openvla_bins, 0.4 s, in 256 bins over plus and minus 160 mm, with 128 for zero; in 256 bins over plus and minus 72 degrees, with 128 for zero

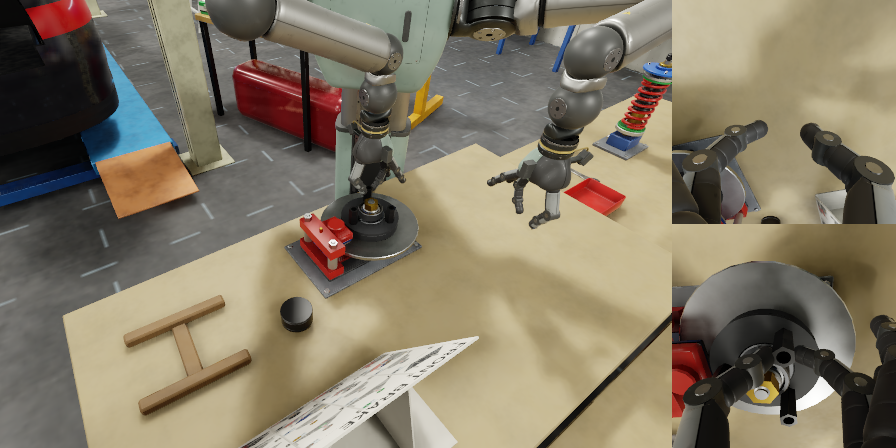R 79 -90 953, -2 74 67, 82 -37 44, 14, tips 0 -17 145, 23 79 145, 0 15 146, -23 89 140. L 387 -20 795, 0 74 67, 27 65 -71, 28, tips 0 24 145, 23 -102 129, 0 -22 147, -23 -102 129. Base. Camera 707, 1 -74 -67

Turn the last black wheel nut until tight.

128 128 128 127 180 175 0 128 120 131 128 128 128 128 138 133 128 128 128 128 128 128 128 128 128 57 128 128 128 128 128 128 128 128 128 128 128 128 128 128 128
